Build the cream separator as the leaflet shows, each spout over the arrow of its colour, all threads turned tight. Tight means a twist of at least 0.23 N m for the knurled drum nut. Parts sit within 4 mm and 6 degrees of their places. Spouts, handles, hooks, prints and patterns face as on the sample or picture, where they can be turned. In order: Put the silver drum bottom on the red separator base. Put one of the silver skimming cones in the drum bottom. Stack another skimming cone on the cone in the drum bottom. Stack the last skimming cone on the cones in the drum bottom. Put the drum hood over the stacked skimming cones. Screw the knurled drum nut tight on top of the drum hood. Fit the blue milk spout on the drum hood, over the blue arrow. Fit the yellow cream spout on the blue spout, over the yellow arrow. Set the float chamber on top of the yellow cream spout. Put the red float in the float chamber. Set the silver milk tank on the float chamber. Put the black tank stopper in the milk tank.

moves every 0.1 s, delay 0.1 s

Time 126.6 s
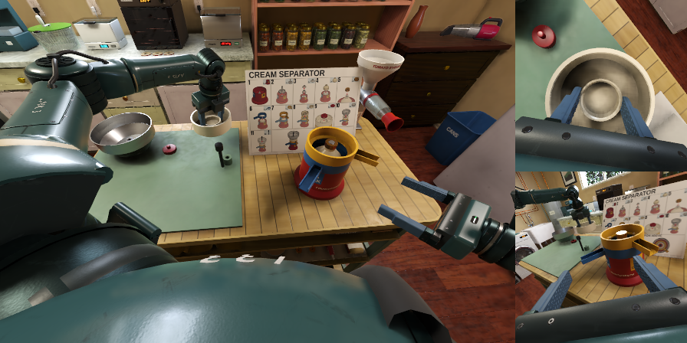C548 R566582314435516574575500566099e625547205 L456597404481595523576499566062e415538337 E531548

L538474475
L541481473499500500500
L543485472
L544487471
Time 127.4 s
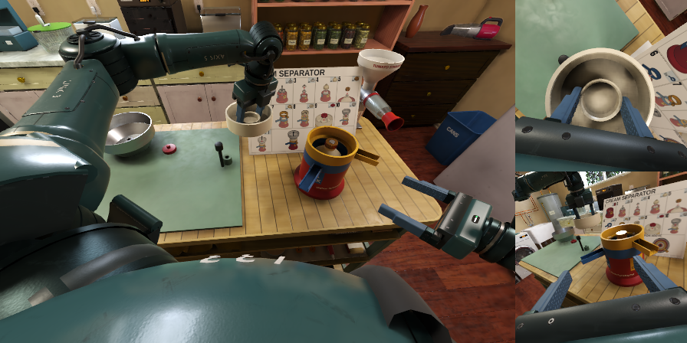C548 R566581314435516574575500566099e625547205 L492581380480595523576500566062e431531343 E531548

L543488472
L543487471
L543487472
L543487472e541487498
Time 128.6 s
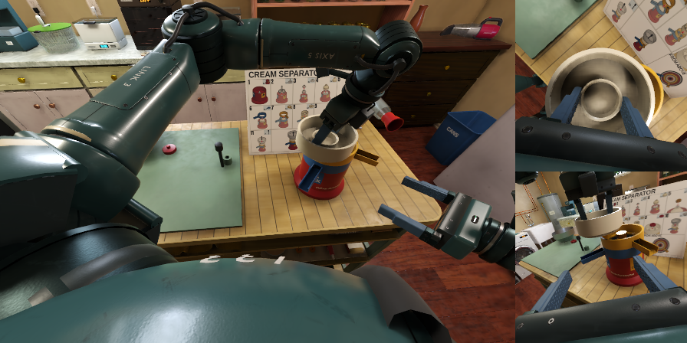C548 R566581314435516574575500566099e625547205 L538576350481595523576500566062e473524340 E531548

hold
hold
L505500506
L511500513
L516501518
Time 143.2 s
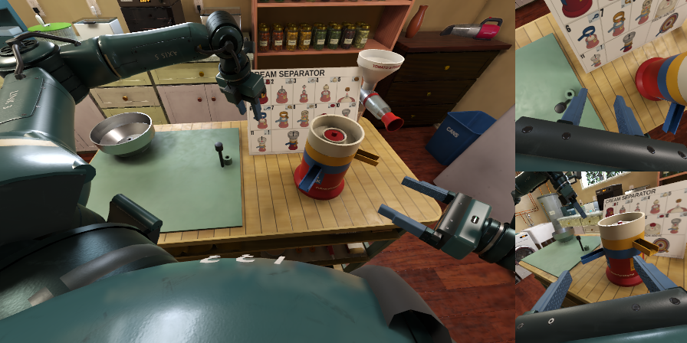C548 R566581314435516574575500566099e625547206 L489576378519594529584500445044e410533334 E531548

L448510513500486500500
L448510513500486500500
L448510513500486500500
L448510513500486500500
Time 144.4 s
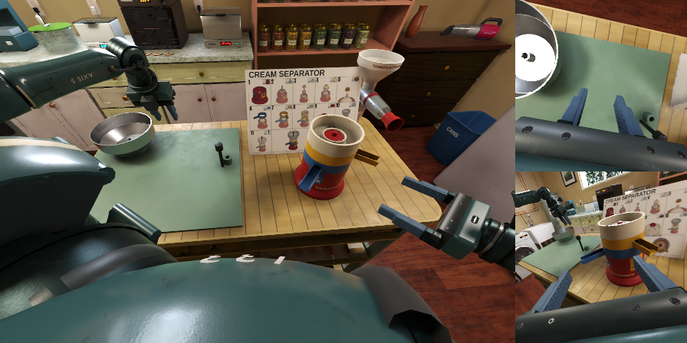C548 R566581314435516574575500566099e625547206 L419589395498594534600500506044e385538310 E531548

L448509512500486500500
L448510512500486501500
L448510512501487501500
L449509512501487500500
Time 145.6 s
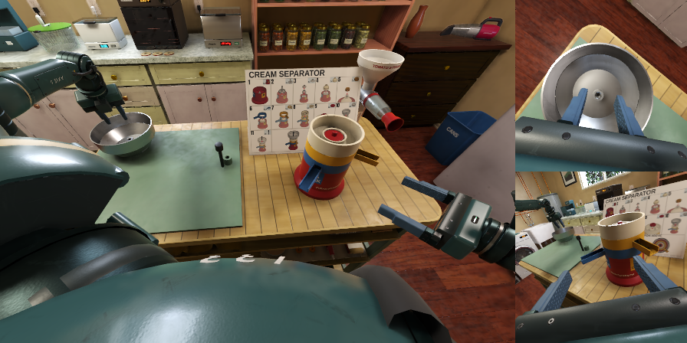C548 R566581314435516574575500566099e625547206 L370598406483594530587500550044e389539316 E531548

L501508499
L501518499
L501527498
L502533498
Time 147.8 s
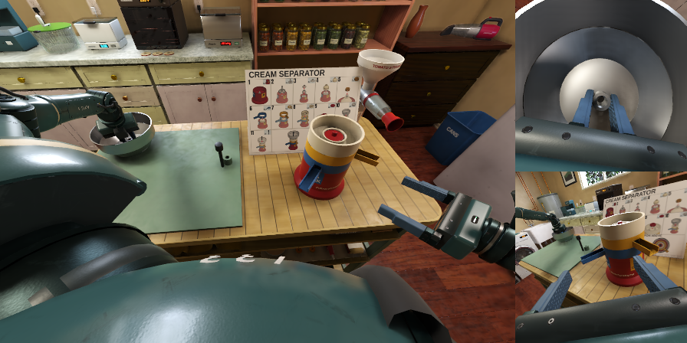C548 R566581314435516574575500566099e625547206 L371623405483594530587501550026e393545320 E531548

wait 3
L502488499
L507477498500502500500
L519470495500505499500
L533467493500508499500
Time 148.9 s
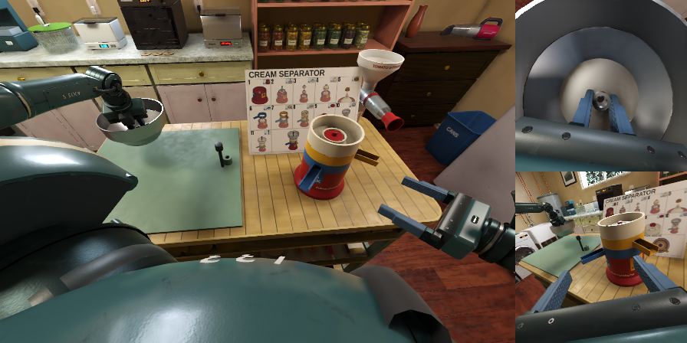C548 R566581314435516574575500566099e625547206 L389606401487594532594501534026e385538310 E531548

L554484488499514499500
L555484488500514500500
L553483488500514500500
L553483488500514499500
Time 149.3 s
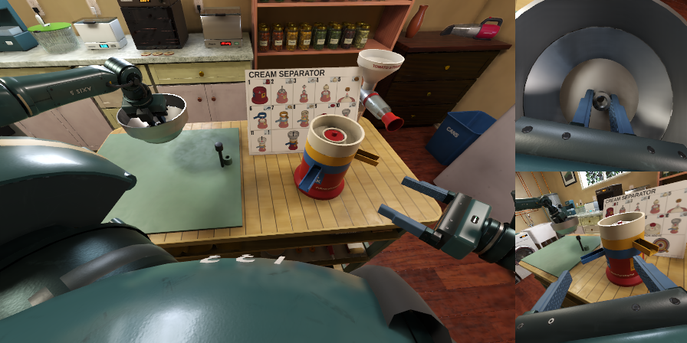C548 R566581314435516574575500566099e625547206 L415597395496594535599501511026e384537309 E531548

L553484488499515499500
L554483487499515500500
L554483487500514500500
L553483488500514499500
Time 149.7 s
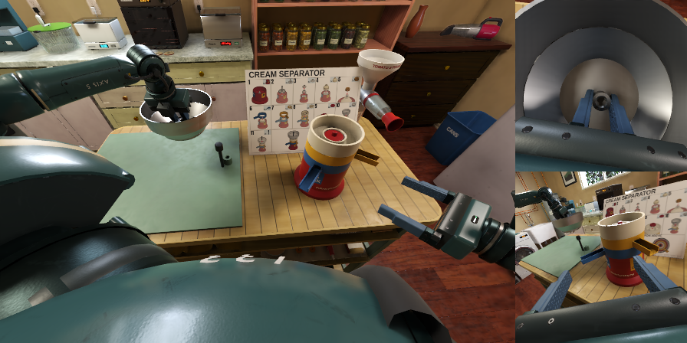C548 R566581314435516574575500566099e625547206 L439590389503594534599501489026e387538313 E531548

Re500501500 L553483488500514499500e516499519
L552483487500514500500e518498521
L553482487500514500500e520498522
L553483487500514499500e524498523
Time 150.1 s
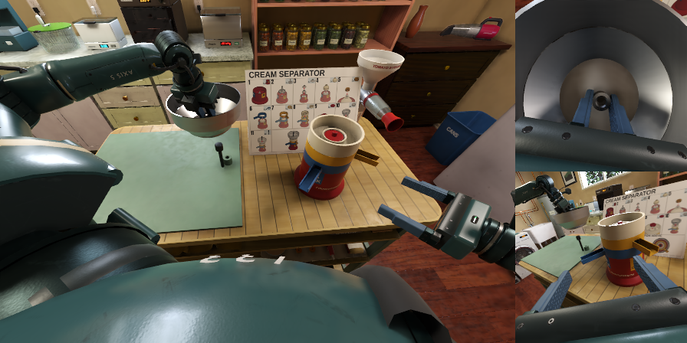C548 R566582314435516574575500566099e625547205 L462583384511594533595501468026e394538321 E531548

L552484487500514499500e526498522
L552484487500514500500e529498523
L552483487500514500500e532496521
L552482487500514500500e535494521
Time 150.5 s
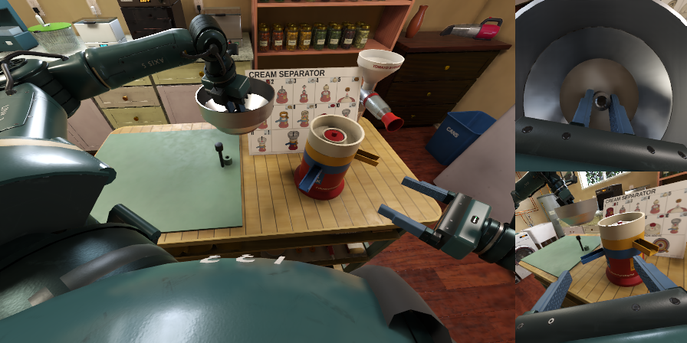C548 R566582314435516574575500566099e625547205 L485576378518594529585500448026e406538331 E531548

L552483487500514499500e537494519
L552483487500514499500e539492517
L552483487500514500500
L552483487500514500500
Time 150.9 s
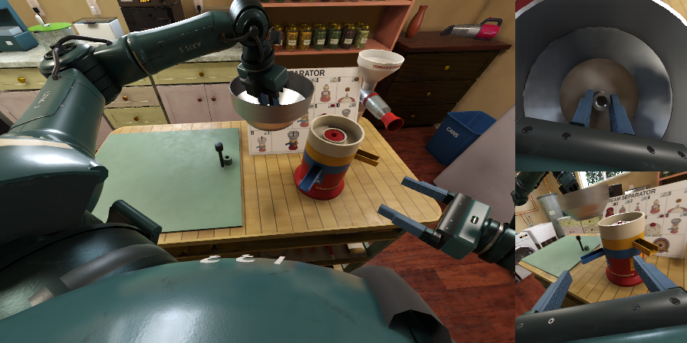C548 R566582314435516574575500566099e625547205 L508568372523594525572500431026e422535340 E531548

L552483487500514499500
L553483487501514499500
L551485487501514499500
L550490487500513499500
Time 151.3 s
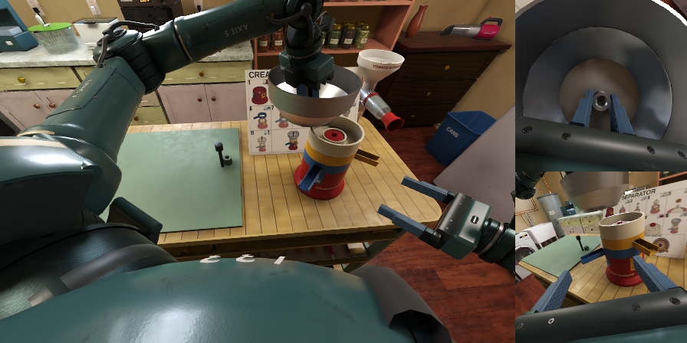C548 R566582314435516574575500566099e625547205 L531562367528594519556500417026e442531345 E531548

L545502488500512499500
L536514491501510500500
L520519495500506500500
L507516498
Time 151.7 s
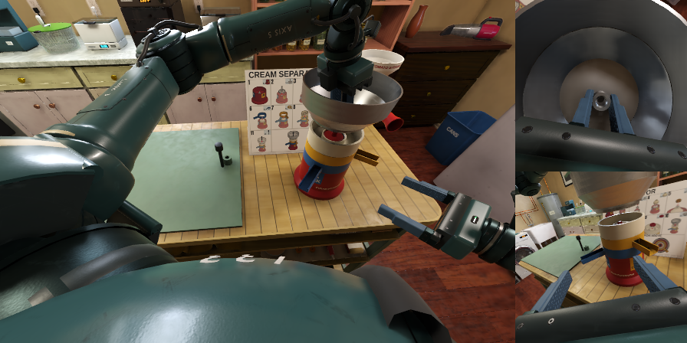C548 R566582314435516574575500566099e625547205 L549564362531594514540500409026e459531344 E531548

L500509500
hold
hold
hold
L499504500501500500500
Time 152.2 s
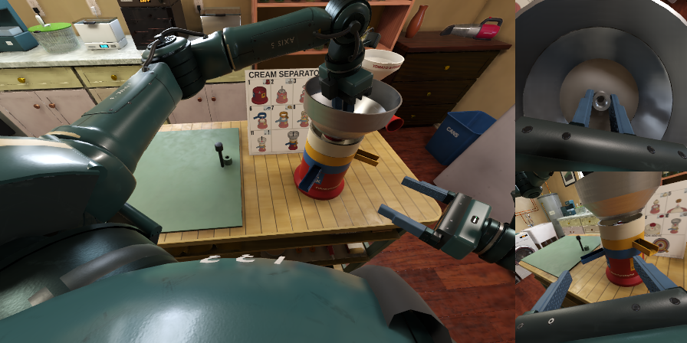C548 R566582314435516574575500566099e625547205 L550568362531594513540500408026e461533344 E531548

L499508500502500500500
L499508500
L499506500
L500506499
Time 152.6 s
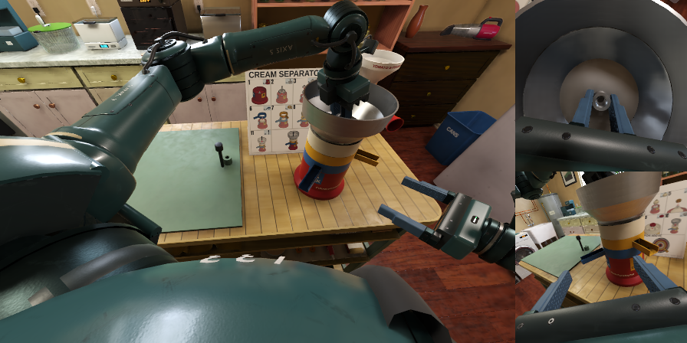C548 R566582314435516574575500566099e625547205 L550571362531594515540501408026e460535344 E531548

L500505499
L500503500
hold
hold
L500501500500500500511
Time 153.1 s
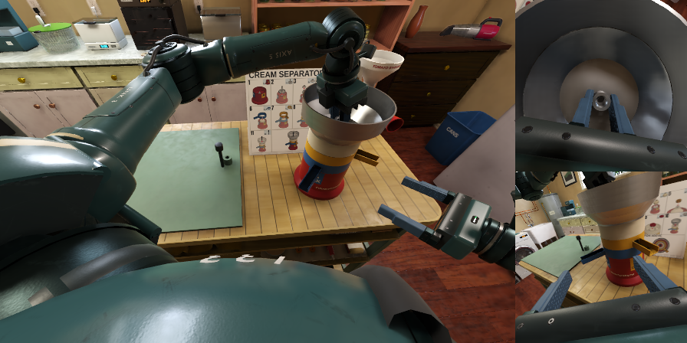C548 R566582314435516574575500566099e625547206 L550573362531594515540502408026e460536345 E531548

L500500500500500500515
hold
hold
hold
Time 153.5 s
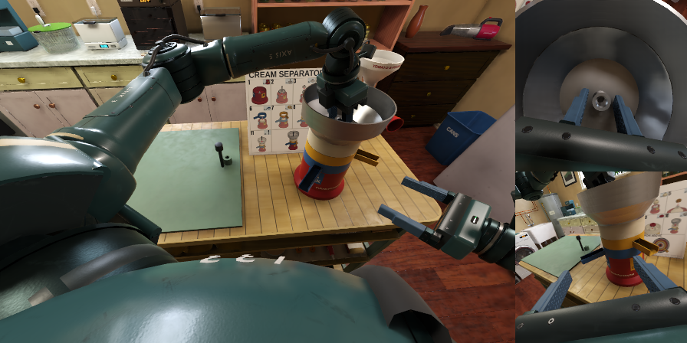C548 R566582314435516574575500566099e625547205 L550573362531594515540502408041e460536345 E531548

L500498500
L500489500
L500478500
L500465500
L499456500
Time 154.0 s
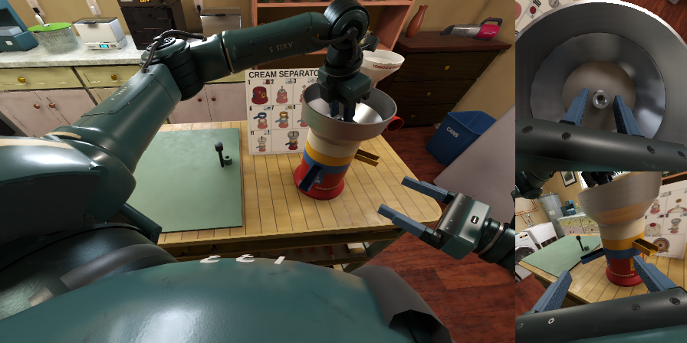C548 R566582314435516574575500566099e625547205 L550568362531594515540502408041e460533344 E531548

L494452501
L486455503500499501500
L471466506499497502500
L457482508498496503512
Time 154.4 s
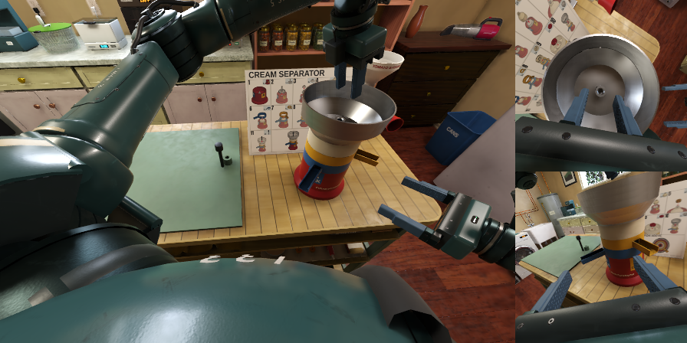C548 R566582314435516574575500566099e625547206 L548550362531594515540502408041e461524343 E531548

L449500510498496503500
L448513509498496503500e457507501
L448520509498496504500e455509498
L449521509498496503500
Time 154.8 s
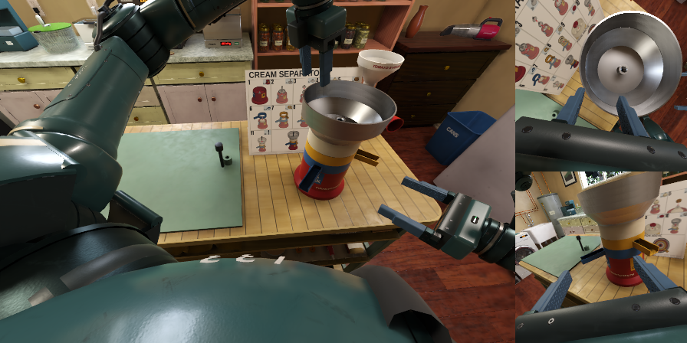C548 R566582314435516574575500566099e625547205 L526546366526595515546501411053e444524344 E531548

L450521509498496503500
L449521509498496503500
L449521509497496503500
L449521509497496503500
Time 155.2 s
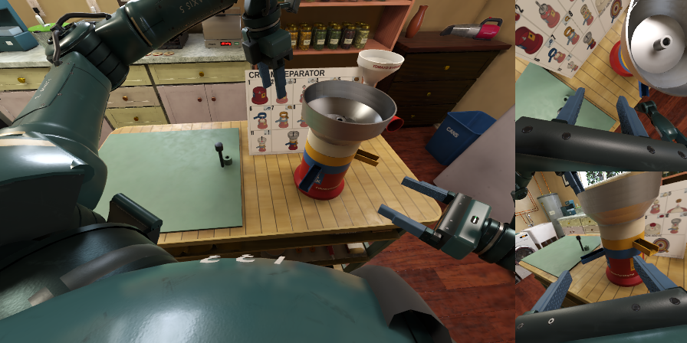C548 R566582314435516574575500566099e625547205 L504555370521597514551501414053e426529341 E531548

L449521509498496504500
L451523508498496504500
L455527508498497503500
L461532507498497502500
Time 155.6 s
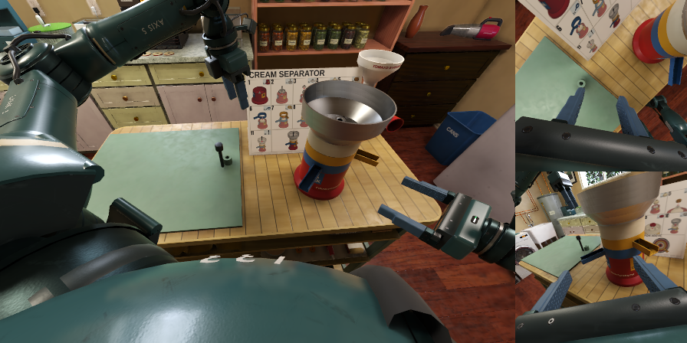C548 R566582314435516574575500566099e625547205 L484564373516598511556501417053e410534334 E531548

L468538505499497502500
L476542504499498501500
L484543503499499501500
L491541501
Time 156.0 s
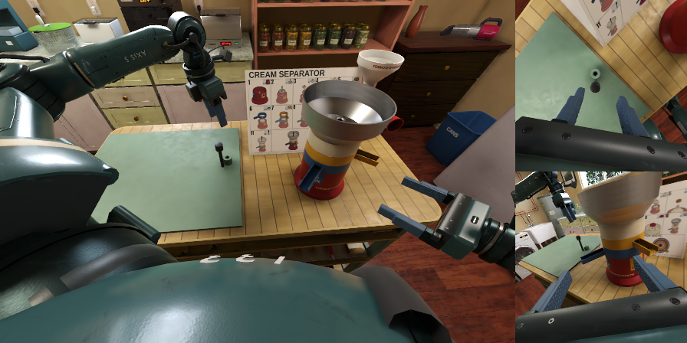C548 R566582314435516574575500566099e625547206 L467581376513599509560500420053e400538327 E531548

L496531500
L499520500
L500510500
hold
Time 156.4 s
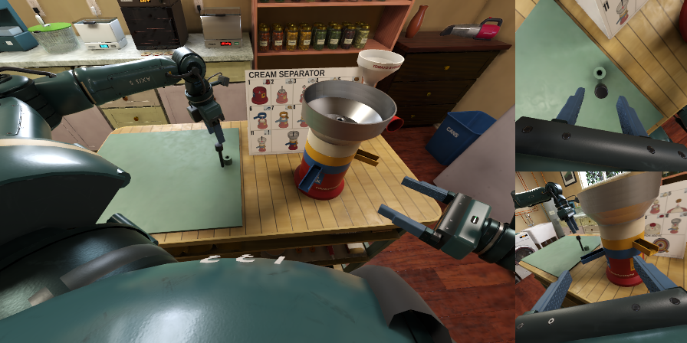C548 R566582314435516574575500566099e625547205 L464595377512599509560500420053e399541326 E531548

hold
hold
L502508500
L503517500500499500500
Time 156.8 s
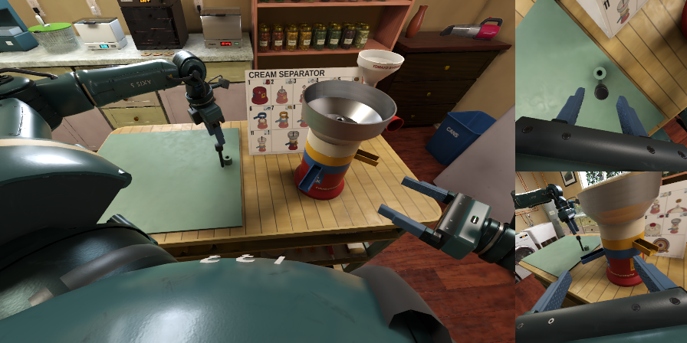C548 R566582314435516574575500566099e625547206 L464597377512599509560500420053e398541326 E531548

L501521499
L500519499
L500515500e502499502
L500510500
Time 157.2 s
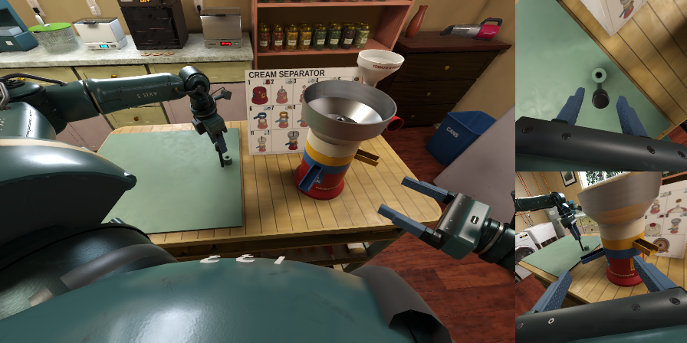C548 R566582314435516574575500566099e625547206 L465605377512599509561500420053e399543326 E531548

L500504500
hold
hold
L500500500500500500460
L500500500500500500460
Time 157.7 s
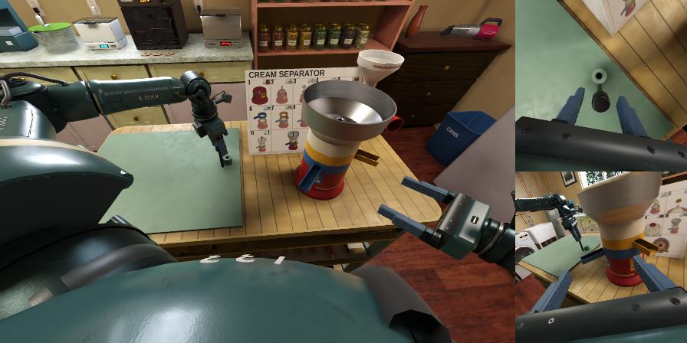C548 R566582314435516574575500566099e625547205 L465607377512599509561500420053e399543326 E531548

L500500500500500500460
L500500500500500500460
L500500500500500500467
hold
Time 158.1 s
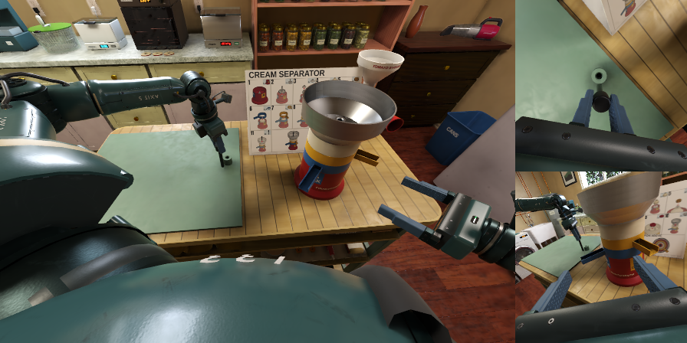C548 R566582314435516574575500566099e625547205 L465607377512599509561500420025e399543326 E531548

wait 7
L500501501
hold
hold
hold
L500490500
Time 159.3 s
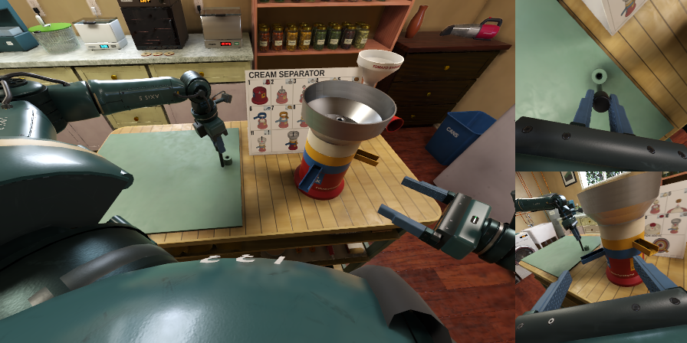C548 R566582314435516574575500566099e625547206 L465607377512599509561500420024e400543327 E531548

L500478500
L500464500
L500455500
L500451500
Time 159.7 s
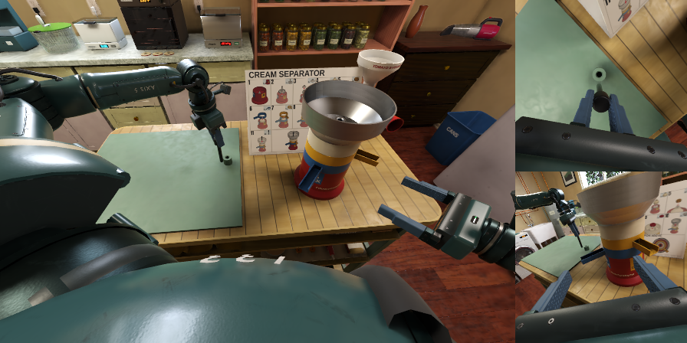C548 R566582314435516574575500566099e625547205 L465598377512599509561500420024e399541326 E531548

L500450500
L501451501
L502451501
L504451500
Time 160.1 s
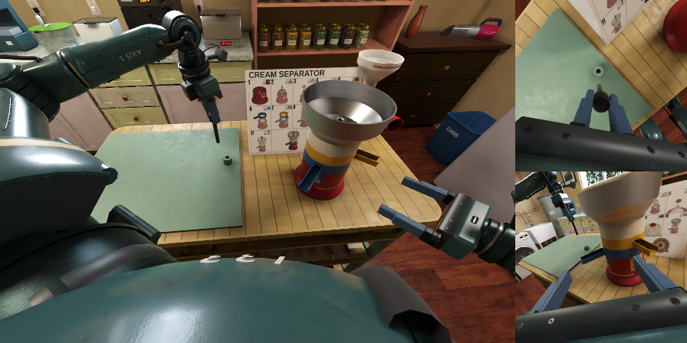C548 R566582314435516574575500566099e625547206 L465576377512599509561500420024e400537327 E531548

L508451499
L516454497e520482513
L525457496
L535461495
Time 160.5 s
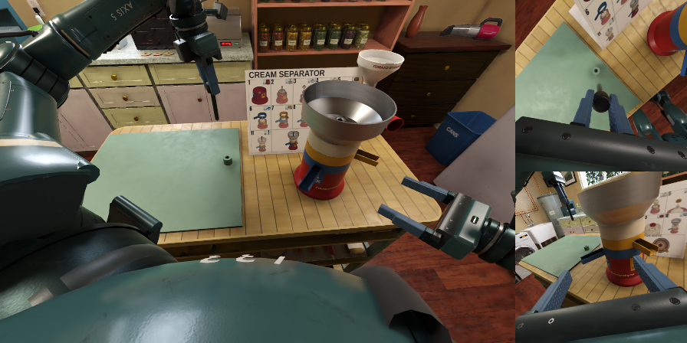C548 R566582314435516574575500566099e625547205 L469555376512599509561500421024e406531331 E531548

L542468493e534479515
L547476492e534474511
L550481491e536473508
L552483491e539473506
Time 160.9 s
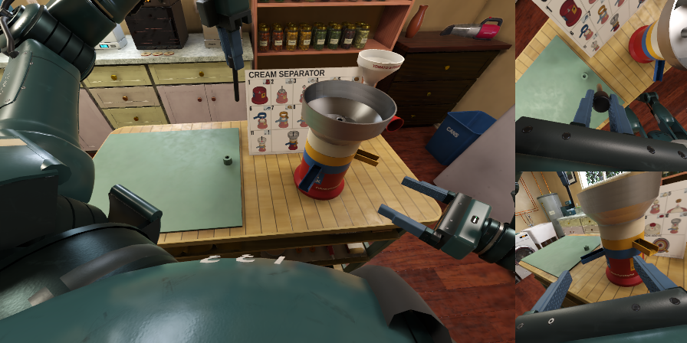C548 R566582314435516574575500566099e625547205 L486540373512599509561500421024e421521338 E531548

L552483492e540475503
L552483492e544479502
L552483491e548482500
L551484491
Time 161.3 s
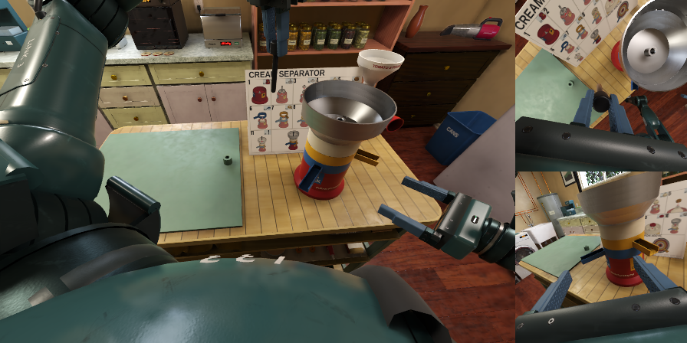C548 R566581314435516574575500566099e625547205 L509532369512599509561500421024e440510340 E531548

L552484491
L553487491
L552493491
L545508493
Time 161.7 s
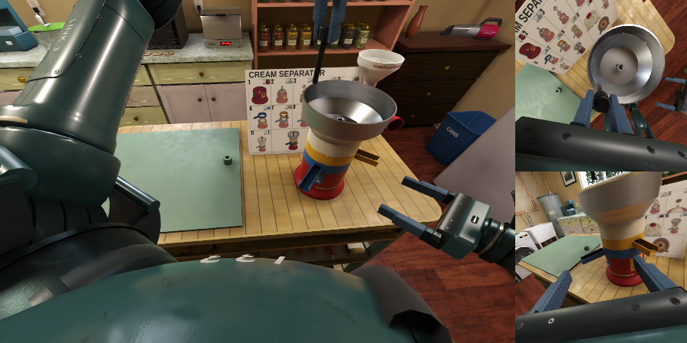C548 R566581314435516574575500566099e625547205 L532526365512599508561500420024e463504337 E531548

L538523494
L525534496
L513538498
L504531500
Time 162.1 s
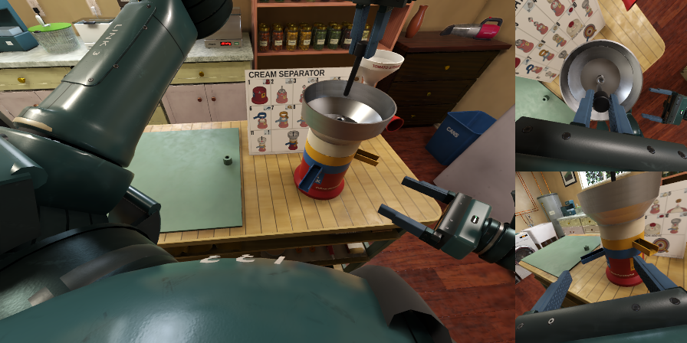C548 R566581314435516574575500566099e625547206 L549534362512599509561500420024e476507334 E531548

L501522500
L500511499
hold
hold
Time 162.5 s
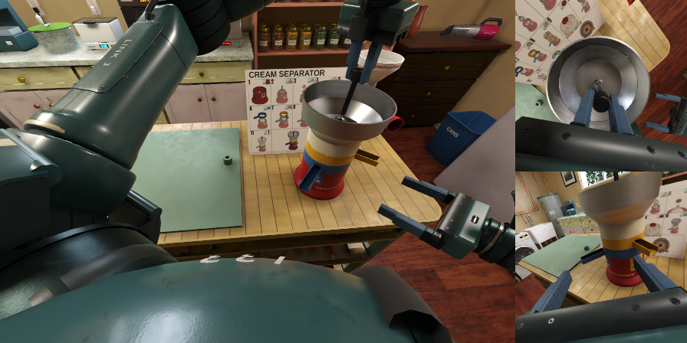C548 R566581314435516574575500566099e625547205 L550544362512599509561500421024e475512337 E531548

hold
hold
L499504500
L497509499
L498510499
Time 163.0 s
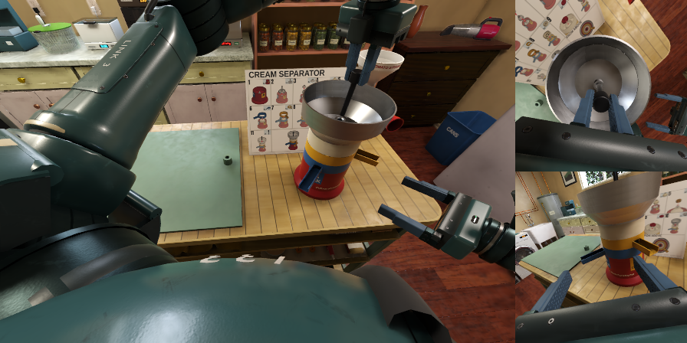C548 R566581314435516574575500566099e625547206 L550545362512599509561500420024e474512337 E531548

L499508500
L500508500
L500509500
L500507500
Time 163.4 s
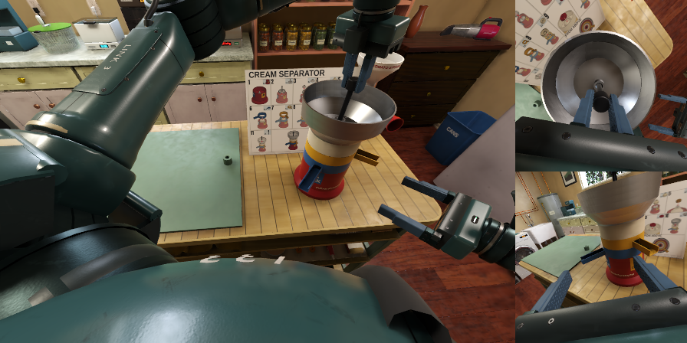C548 R566581314435516574575500566099e625547206 L549549362512599509561500420024e473514338 E531548

L500505500500500500500
hold
hold
L500506500
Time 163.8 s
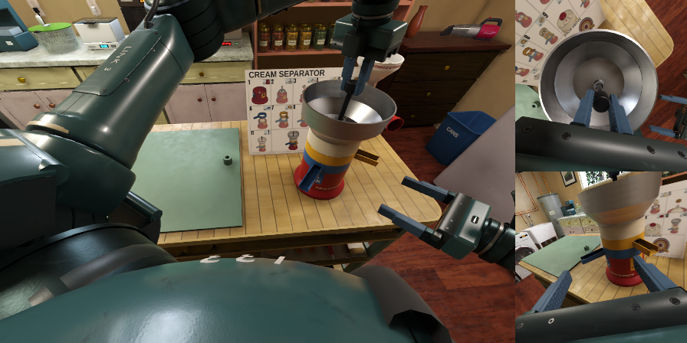C548 R566581314435516574575500566099e625547206 L549550362513599509561500421024e472515339 E531548

L500510500
L500513501
L500513501
L500513500
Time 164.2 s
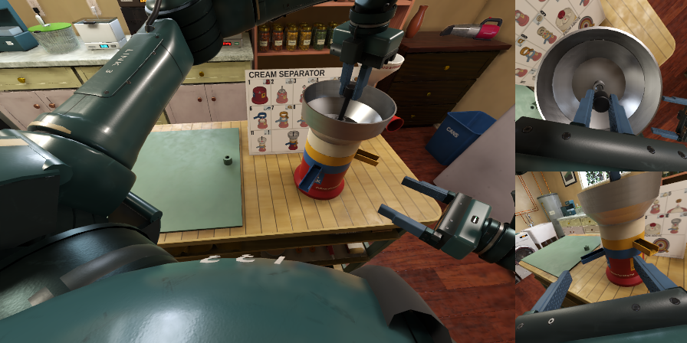C548 R566581314435516574575500566099e625547206 L549553362513599509561500420024e472516339 E531548

L500513500
L500514501
hold
hold
L500510501
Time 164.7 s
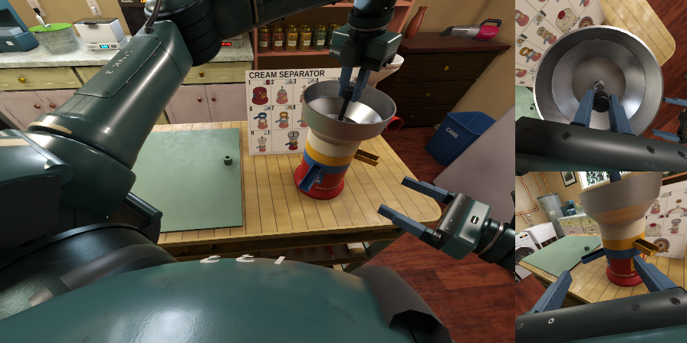C548 R566581314435516574575500566099e626547206 L550554362513599510561500420024e471517340 E531548

L500505501
L500501501
L500498501
L500497500
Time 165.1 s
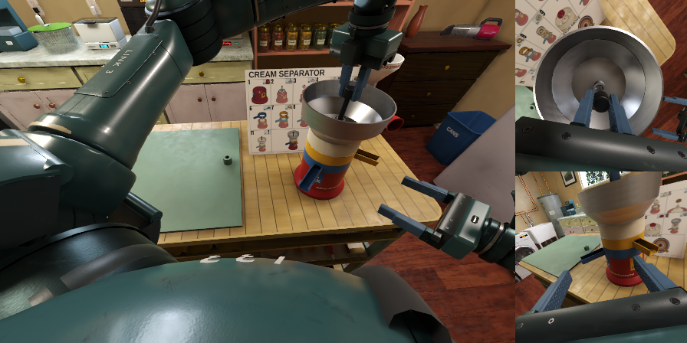C548 R566581314435516574575500566099e625547205 L549553362513599509561499420024e471516339 E531548

hold
hold
hold
L500501500
L500503500
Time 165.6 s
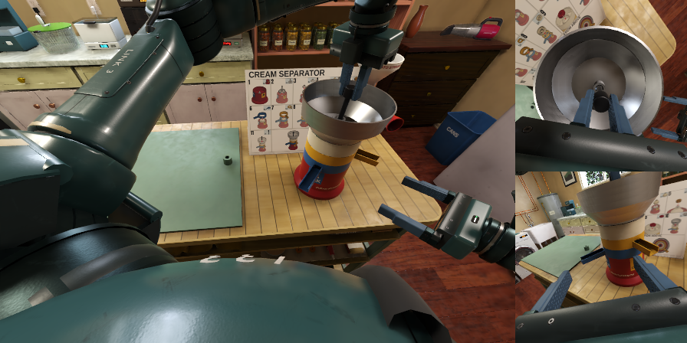C548 R566581314435516574575500566099e625547205 L549553362512599509561500420024e472516339 E531548

L500504500
L500504500500500500520
hold
hold
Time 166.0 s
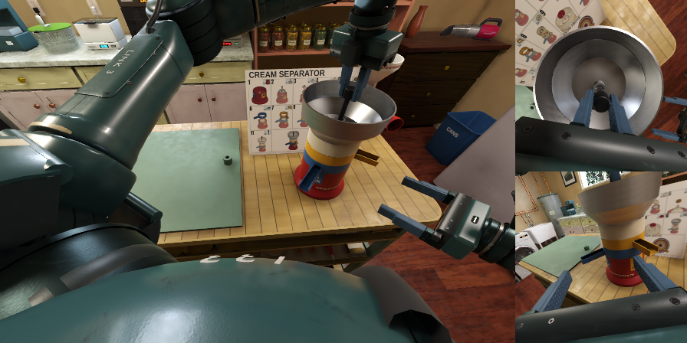C548 R566581314435516574575500566099e625547206 L549554362512599509561500420029e472517339 E531548

hold
L499499500
L500492500
L500482500
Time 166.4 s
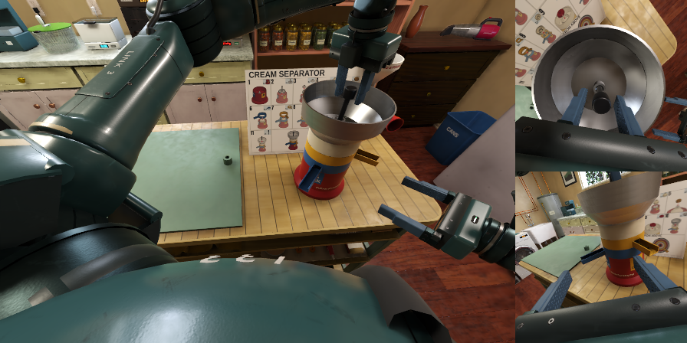C548 R566581314435516574575500566099e625547206 L549554362512599509561500420044e471517339 E531548

L500471499
L497465497
L488468488
L478476479
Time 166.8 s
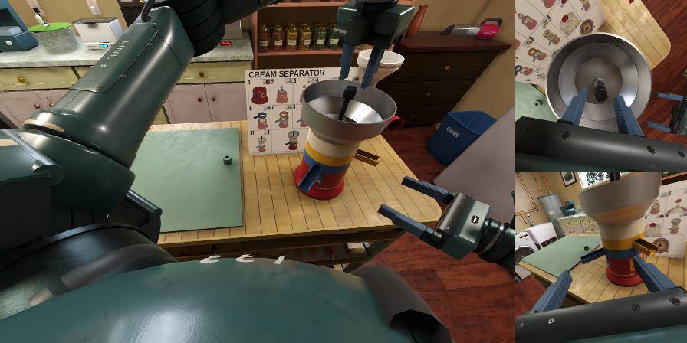C548 R566581314435516574575500566099e625547205 L549543361512599509561500420044e473512337 E531548

L470487472
L466494468
L464497467e462495503
L465497467
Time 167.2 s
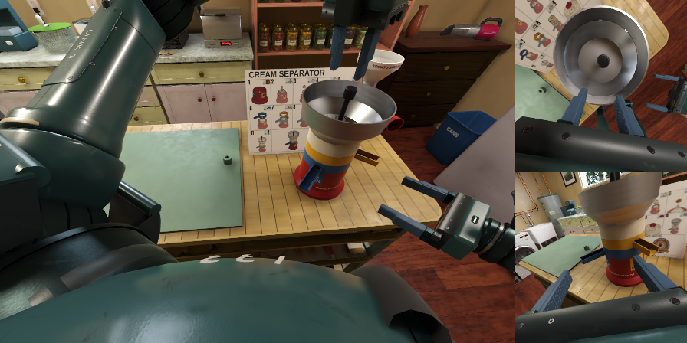C548 R566581314435516574575500566099e625547205 L537536350513599510561500420044e460508339 E531548

L468498469
L473498473
L480499480
L487499487
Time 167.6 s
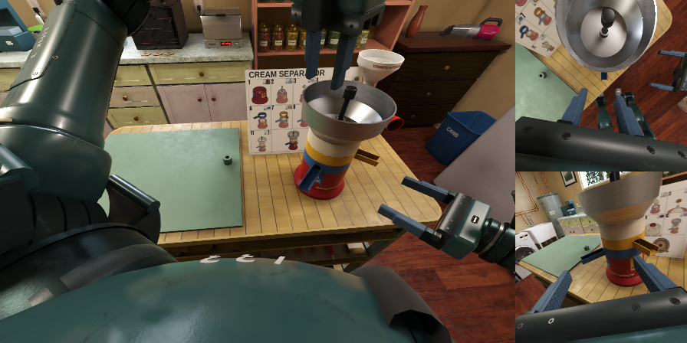C548 R566581314435516574575500566099e625547205 L523535337513599510561500420044e446507339 E531548

L494500494
L498500498
L500501500499500501500
hold
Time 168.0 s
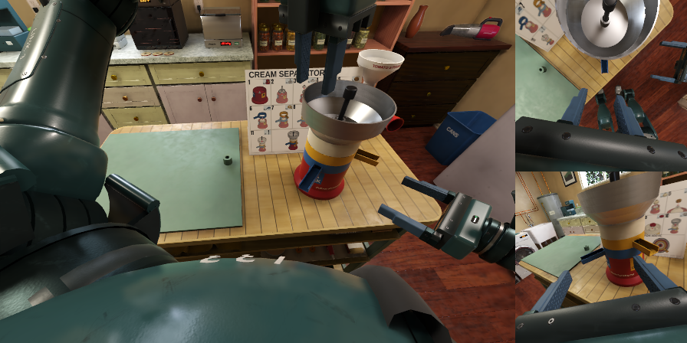C548 R566581314435516574575500566099e625547205 L519535333513599510561500421044e443507339 E531548

hold
L500500500
hold
hold
